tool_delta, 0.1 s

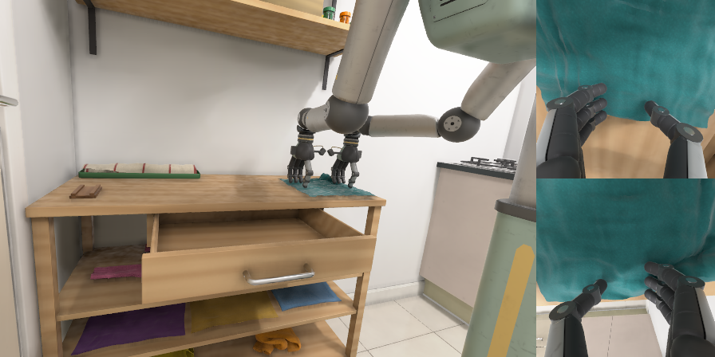R 330 189 1068, -1 100 1, -36 -2 93, 54, tips 0 -37 145, 23 35 147, 0 35 147, -23 35 147. L 140 188 995, -1 100 2, 36 2 -93, 54, tips 0 37 145, 23 -35 147, 0 -35 146, -23 -35 147. Base. Camera 1014, 2 19 98, 100 -8 0

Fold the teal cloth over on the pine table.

R501500509501500499499t500500500i500500500m500500500r500500500 L500502510498500500499t500500500i500500500m500500500r500500500 B500500500
